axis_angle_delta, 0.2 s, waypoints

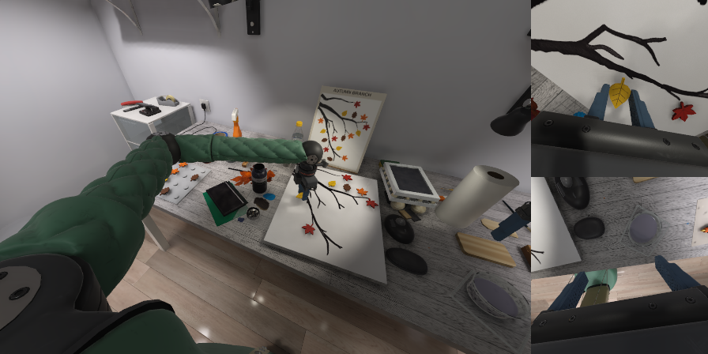R 523 -425 1040, 0 0 -100, 0 -100 0, 110. L 708 75 821, -1 0 -100, -82 -57 1, 33. Base. Head 21 41. Camera 140 26 1397, 70 27 -66, 35 -93 -1

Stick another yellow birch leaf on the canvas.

right position: 0.0 0.0 0.0
left position: 0.0 0.1 -0.1; gripper: 2.3
base: 0.0 0.0 0.0
